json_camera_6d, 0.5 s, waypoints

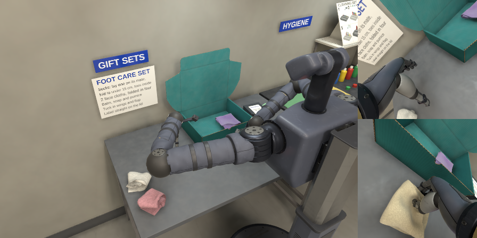R 356 159 1454, 11 89 45, -41 -37 83, 9, tips 16 38 122, 21 62 124, 4 62 125, -12 59 122, -27 61 110. L -26 101 1315, 3 81 58, 28 55 -79, 96, tips 15 13 123, 21 -106 124, 4 -106 125, -13 -107 121, -27 -101 104. Base. Camera 1809, -3 -81 -58
{"right": {"position": [0.356, 0.159, 1.454], "rotation": [-0.904, 0.277, -0.325, -0.413, -0.371, 0.832], "gripper": 0.009, "thumb": [0.016, 0.038, 0.122], "index": [0.021, 0.062, 0.124], "middle": [0.004, 0.062, 0.125], "ring": [-0.012, 0.059, 0.122], "little": [-0.027, 0.061, 0.110]}, "left": {"position": [-0.026, 0.101, 1.315], "rotation": [0.960, -0.184, 0.213, 0.280, 0.552, -0.785], "gripper": 0.096, "thumb": [0.015, 0.013, 0.123], "index": [0.021, -0.106, 0.124], "middle": [0.004, -0.106, 0.125], "ring": [-0.013, -0.107, 0.121], "little": [-0.027, -0.101, 0.104]}, "base": [0.000, 0.000, 0.000]}

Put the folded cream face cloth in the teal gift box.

{"right": {"position": [0.359, 0.131, 1.426], "rotation": [-0.905, 0.271, -0.328, -0.404, -0.305, 0.862], "gripper": 0.001, "thumb": [0.017, 0.051, 0.118], "index": [0.020, 0.052, 0.122], "middle": [0.004, 0.057, 0.124], "ring": [-0.012, 0.057, 0.122], "little": [-0.027, 0.058, 0.110]}, "left": {"position": [-0.026, 0.101, 1.315], "rotation": [0.960, -0.185, 0.213, 0.280, 0.552, -0.786], "gripper": 0.096, "thumb": [0.015, 0.012, 0.123], "index": [0.021, -0.106, 0.124], "middle": [0.004, -0.107, 0.125], "ring": [-0.013, -0.106, 0.121], "little": [-0.028, -0.105, 0.102]}, "base": [0.000, 0.000, 0.000]}
